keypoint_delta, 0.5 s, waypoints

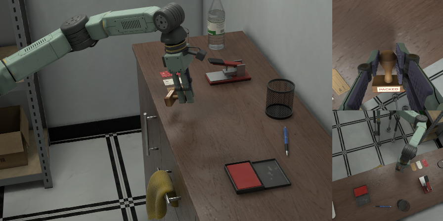R 35 836 1437, 20 98 -8, -36 0 -93, 27. Camera 1726, -2 53 85, 100 4 0

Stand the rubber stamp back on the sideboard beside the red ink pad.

R500503422607437501628442506
